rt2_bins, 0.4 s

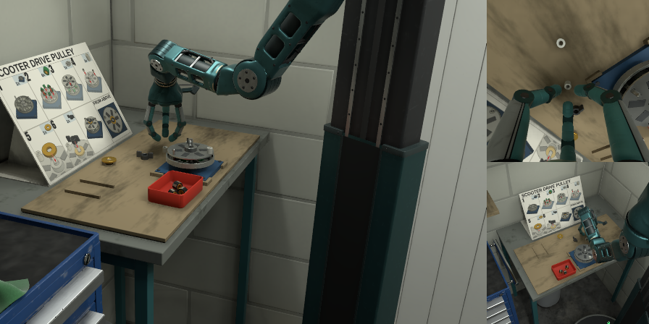R 154 -483 63, 0 0 -100, 63 78 0, 25, tips 0 -21 153, 18 10 152, -18 10 152. Base. Camera 1057 730 594, -66 -66 -37, -72 69 6

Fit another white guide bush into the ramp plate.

0 128 127 108 128 128 128 211 128 128 128 128 128 128 128 128 128 128 128 128
